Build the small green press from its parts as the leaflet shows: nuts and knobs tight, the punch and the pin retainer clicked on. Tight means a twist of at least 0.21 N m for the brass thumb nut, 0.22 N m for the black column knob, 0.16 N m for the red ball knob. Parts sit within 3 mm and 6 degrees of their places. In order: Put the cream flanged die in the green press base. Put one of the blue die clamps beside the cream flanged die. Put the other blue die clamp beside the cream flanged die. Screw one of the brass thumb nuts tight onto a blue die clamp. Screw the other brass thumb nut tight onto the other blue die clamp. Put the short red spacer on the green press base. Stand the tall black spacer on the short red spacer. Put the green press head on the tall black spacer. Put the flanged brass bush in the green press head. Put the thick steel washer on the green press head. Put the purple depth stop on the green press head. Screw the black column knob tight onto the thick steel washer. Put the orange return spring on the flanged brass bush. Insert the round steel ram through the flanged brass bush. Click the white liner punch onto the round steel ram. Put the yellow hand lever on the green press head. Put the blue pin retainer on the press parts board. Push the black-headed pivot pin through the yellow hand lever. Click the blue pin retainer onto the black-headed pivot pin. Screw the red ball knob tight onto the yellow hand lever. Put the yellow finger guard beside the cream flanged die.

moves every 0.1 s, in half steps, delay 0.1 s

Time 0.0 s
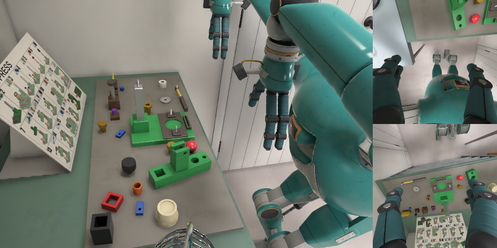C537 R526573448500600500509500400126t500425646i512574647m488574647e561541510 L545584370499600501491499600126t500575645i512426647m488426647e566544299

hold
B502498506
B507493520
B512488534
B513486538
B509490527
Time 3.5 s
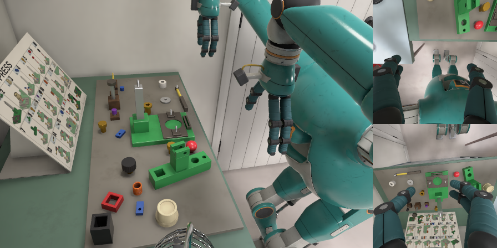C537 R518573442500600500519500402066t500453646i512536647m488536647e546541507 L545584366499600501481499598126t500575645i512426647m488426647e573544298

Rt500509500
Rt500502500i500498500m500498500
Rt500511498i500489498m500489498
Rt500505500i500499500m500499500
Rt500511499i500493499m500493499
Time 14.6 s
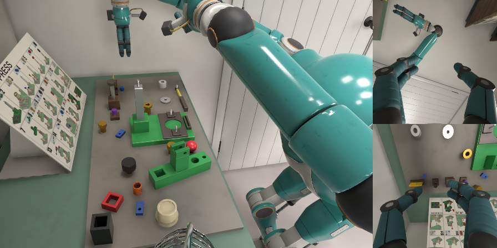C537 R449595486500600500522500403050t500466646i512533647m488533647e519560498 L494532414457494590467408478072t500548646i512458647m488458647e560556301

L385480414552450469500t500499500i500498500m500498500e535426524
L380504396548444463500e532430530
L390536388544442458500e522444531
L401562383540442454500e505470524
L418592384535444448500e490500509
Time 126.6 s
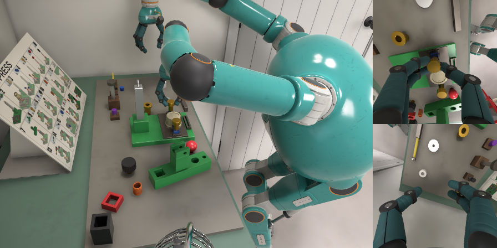C537 R472597499500600500421500439051t500465645i512534646m488534646e534557537 L493625448496600499600504497018t500518645i512483646m488482646e507563373

L500506500
L500506500
L500506500
hold
L500504500
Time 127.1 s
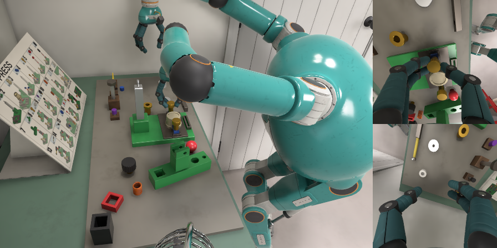C537 R472597499500600500421500439051t500465645i512534646m488534646e534557537 L493626448496600500600504497018t500518645i512483646m488483646e507564373

hold
hold
L498502500500510500500t500481492i500516494m500515494
L498502498500524500500t500477489i500519492m500518492
L498502498500542502500t500476489e502500494
L498502498500562502500i500519492
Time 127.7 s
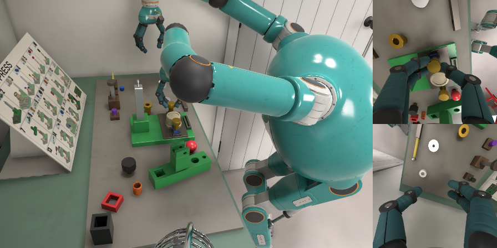C537 R472597499500600500421500439051t500465645i512534646m488534646e534557537 L493626448495600500599505489018t500518645i512483646m488483646e507564373

L498502496500584500500
L498502496500602500500
L496502496500608502500e501510488
L496502496500610502500
L494502496500610502500
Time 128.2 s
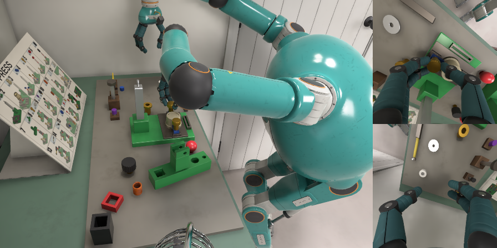C537 R472597499500600500421500439051t500465645i512534646m488534646e534557537 L493627447496600503562505422017t500518645i512483646m488483646e507567371

L494502496500612500500
L492502496500612500500e498512496
L492502498500610502500e498506500
L492502500500610502500
L492502500500610502500
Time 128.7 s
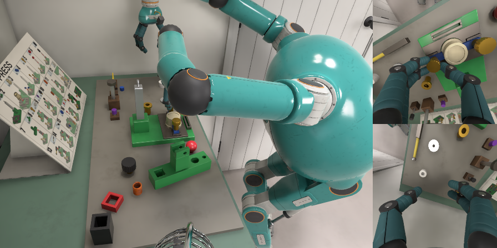C537 R472597499500600500421500439051t500465645i512534646m488534646e534557537 L493627447501600505466505406017t500517645i512483646m488483646e506570370

L492502500500610502500
L492502502502610502500i500521491m500519492e494512508
L494502502502610502500e495506512
L494502502500612502500
L494502502500612502500
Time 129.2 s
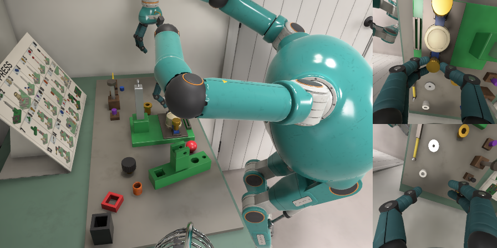C537 R472597499500600500421500439051t500465645i512534646m488534646e534557537 L492627447505600502402505479017t500517645i512482646m488482646e504574372

L496502502500610502500e495510512
L496502502500610502500
L498502502500608502500
L498502502502596502500e498502506
L498502502502578502500
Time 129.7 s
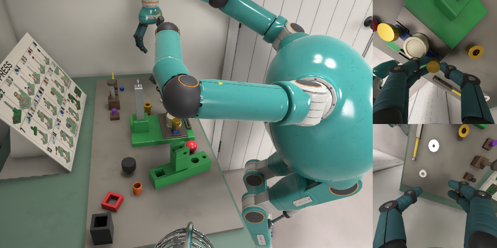C537 R472597499500600500421500439051t500465645i512534646m488534646e534558537 L493627448504600497431505572017t500517645i512482646m488482646e503577376

L496502500500546502500
L496502500500518500500
hold
hold
L496500498504494504500t500483492i500516494m500515494
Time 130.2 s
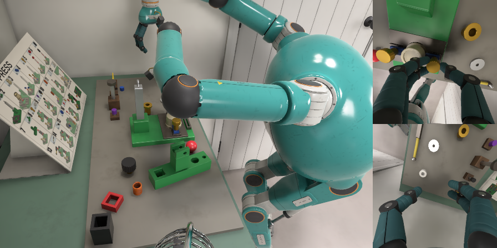C537 R472597499500600500421500439051t500465645i512534646m488534646e534557537 L493627448503600496462505592017t500517645i512483646m488482646e503577377

L496498496508488506500t500494498i500506499m500505499
L494498496506470504500t500501500i500499500m500499500
L494498496502450502500t500502500i500498500m500498500
L496500498502422500500t500503500i500496500m500497500
L498500500502398500500i500496500e504492494
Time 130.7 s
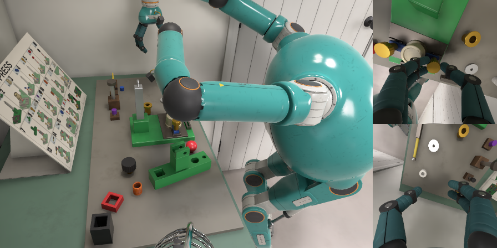C537 R472597499500600500421500439051t500465645i512534646m488534646e534557537 L492626448500600500444500583021t500519645i512482646m488479647e503577374

L500500500500386498500t500502500m500499499
L500500500500386498500m500500499e504486496
L500500500500386498500
L500500500500384498500
L500502500500384498500m500501500e504488496
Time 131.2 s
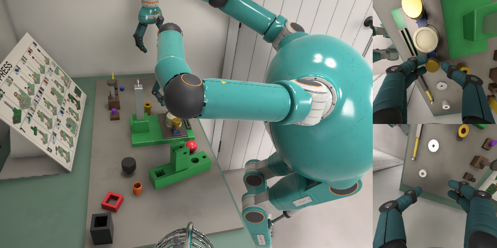C537 R472597499500600500421500439051t500465645i512534646m488534646e534557537 L492626448500600501400500498027t500522645i512477647m488477646e504574373

L500500500500386498500
L500498498500386498500
L500500498500384498500e504484500
L502500500500384500500
L502500500500386500500m500501500
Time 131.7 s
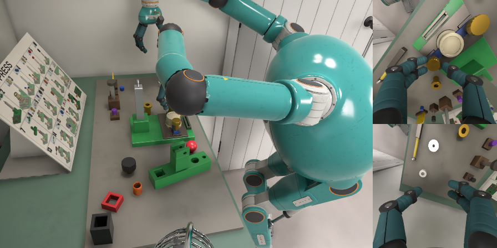C537 R472597499500600500421500439051t500465645i512534646m488534646e534557537 L492627447499600501454501411027t500522645i512477647m488477646e505571372

L502500500500386498500t500501500
L500500500500386498500t500502500m500500501e504484500
L500500502500386498500
L502500502500384498500
L502500502500384498500
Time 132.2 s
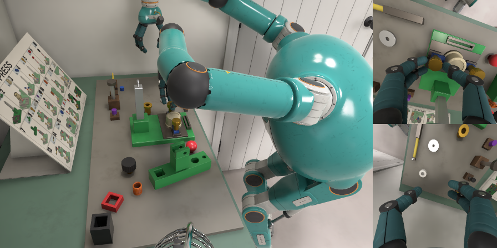C537 R472597499500600500421500439051t500465645i512534646m488534646e534557537 L492626447498600500554501416029t500524645i512477646m488478647e506567373

L500500500500386500500e504484504
L500500500500386500500
L500500502502384498500
L500500502502384498500e504486502
L498500500500386498500
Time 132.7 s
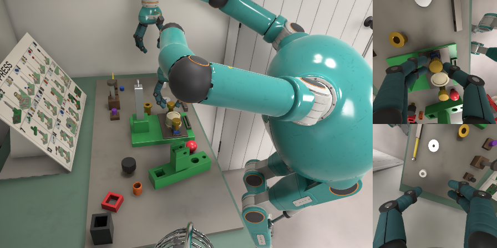C537 R472597499500600500421500439051t500465645i512534646m488534646e534557537 L493627448499600500600501507030t500524645i512477646m488478647e506565374

L498500500500386498500
L500500502500388498500e504484506
L500500500500400498500
L500500500500420500500i500499500
L500500500498454500500m500499500
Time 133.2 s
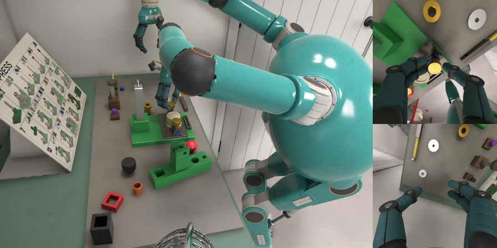C537 R472597499500600500421500439051t500465645i512534646m488534646e534557537 L492626448500600500547500588029t500524645i512477646m488478647e508561375

hold
L500500500500498500500
hold
Lt500496500i500504500m500505500
L502500500500504498500i500505500m500506500
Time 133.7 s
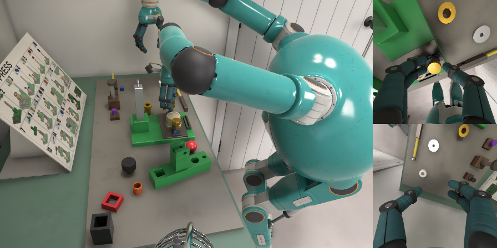C537 R472597499500600500421500439051t500465645i512534646m488534646e534557537 L492627448500600499528501596030t500524645i512477647m488477647e508560375

L502500500500510498500t500496500
L502500500500514500500t500498500i500505500m500506500
L502500500500518500500t500501500i500505500m500501499
L502500500500530500500i500505500
L500500500500548500500i500502500m500500499
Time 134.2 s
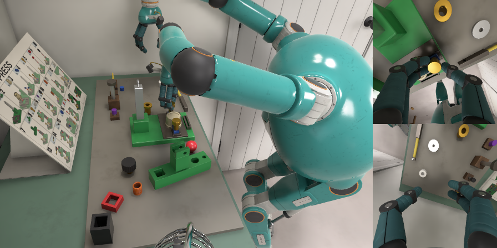C537 R472597499500600500421500439051t500465645i512534646m488534646e534557537 L493626448500600499537501593022t500521646i512483647m488482647e508561375

L500500500502578500500t500489497i500506498m500509498e498506500
L500500500502600502500t500481493i500513494m500516495
L500500500502610502500t500480492i500515494m500516494
L500500498500614502500t500482493i500513495m500515495e498510494
L500498498500614502500t500481492i500513495m500516494
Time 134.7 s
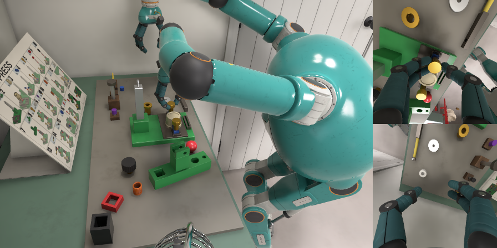C537 R472597499500600500421500439051t500465645i512534646m488534646e534557537 L493627448500600500590500544018t500520645i512485646m488484646e507563374

L500498498500614502500t500478490i500515494m500518493
L498500496502614502500t500476489i500517493m500519492
L498500496502614502500t500475488m500520491e500510492
L496498496500614502500
L496498496500614502500
